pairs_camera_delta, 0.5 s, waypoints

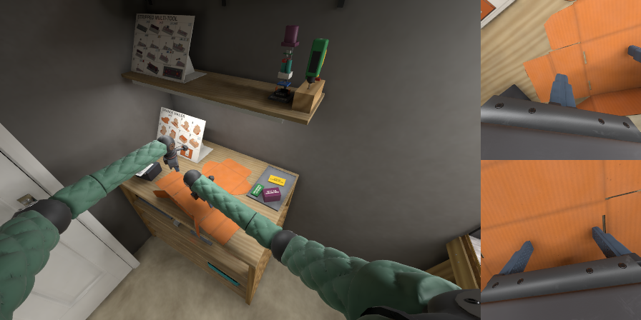R -204 225 1008, 11 65 75, 77 43 -48, 110. L -372 55 1055, 1 65 76, 34 71 -62, 0. Base. Camera 852, 0 -75 -66

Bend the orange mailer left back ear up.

R: position x=+1 y=+9 z=+8 rotation rx=-0.1 ry=-0.1 rz=-0.3 grip=+1 | L: position x=+10 y=-11 z=+57 rotation rx=-4.5 ry=-15.3 rz=-13.8 grip=+1 | base forward=+0 left=+0 turn_left=+0.0
